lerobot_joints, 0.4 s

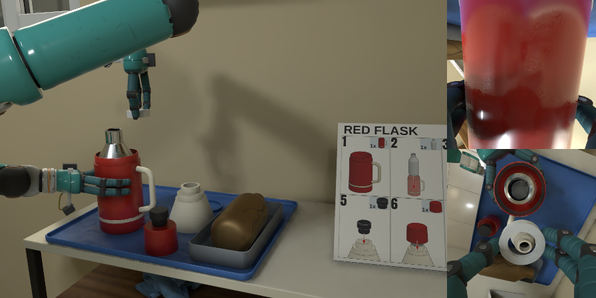R joints 111 69 -81 96 110 -94 30, 473 -218 297, -1 0 -100, 93 36 0, 45, tips 0 -32 145, 12 31 147, -12 30 147. L joints 60 24 -78 108 -29 -52 -6, 451 -162 126, 72 -68 -14, 69 73 1, 104, tips 0 61 146, 12 -61 147, -12 -60 147. Torso joints 474. Base. Camera -357 -781 431, 90 38 -23, 38 -92 -3
{"right_j1.pos": 110.8, "right_j2.pos": 68.7, "right_j3.pos": -80.6, "right_j4.pos": 95.9, "right_j5.pos": 110.2, "right_j6.pos": -93.9, "right_j7.pos": 30.1, "right_grip.pos": 36, "right_thumb_x.pos": 0.0, "right_thumb_y.pos": -32.0, "right_thumb_z.pos": 145.4, "right_index_x.pos": 11.5, "right_index_y.pos": 31.0, "right_index_z.pos": 146.6, "right_middle_x.pos": -11.5, "right_middle_y.pos": 30.0, "right_middle_z.pos": 146.6, "left_j1.pos": 60.1, "left_j2.pos": 24.1, "left_j3.pos": -78.4, "left_j4.pos": 108.3, "left_j5.pos": -29.3, "left_j6.pos": -51.7, "left_j7.pos": -5.8, "left_grip.pos": 82, "left_thumb_x.pos": 0.0, "left_thumb_y.pos": 60.7, "left_thumb_z.pos": 145.6, "left_index_x.pos": 11.5, "left_index_y.pos": -60.6, "left_index_z.pos": 146.6, "left_middle_x.pos": -11.5, "left_middle_y.pos": -59.6, "left_middle_z.pos": 146.9, "t1.pos": 473.9, "forward.pos": 0.0, "left.pos": 0.0, "turn_left.pos": 0.0}

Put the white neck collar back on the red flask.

{"right_j1.pos": 111.1, "right_j2.pos": 67.0, "right_j3.pos": -80.0, "right_j4.pos": 98.1, "right_j5.pos": 110.7, "right_j6.pos": -93.1, "right_j7.pos": 34.2, "right_grip.pos": 24, "right_thumb_x.pos": 0.0, "right_thumb_y.pos": -14.2, "right_thumb_z.pos": 141.2, "right_index_x.pos": 11.5, "right_index_y.pos": 16.1, "right_index_z.pos": 143.5, "right_middle_x.pos": -11.5, "right_middle_y.pos": 16.1, "right_middle_z.pos": 143.6, "left_j1.pos": 60.1, "left_j2.pos": 24.0, "left_j3.pos": -78.4, "left_j4.pos": 108.2, "left_j5.pos": -29.4, "left_j6.pos": -51.6, "left_j7.pos": -5.8, "left_grip.pos": 70, "left_thumb_x.pos": 0.0, "left_thumb_y.pos": 17.4, "left_thumb_z.pos": 142.3, "left_index_x.pos": 11.5, "left_index_y.pos": -25.5, "left_index_z.pos": 145.9, "left_middle_x.pos": -11.5, "left_middle_y.pos": -23.7, "left_middle_z.pos": 146.0, "t1.pos": 473.8, "forward.pos": -0.1, "left.pos": -0.1, "turn_left.pos": 0.0}
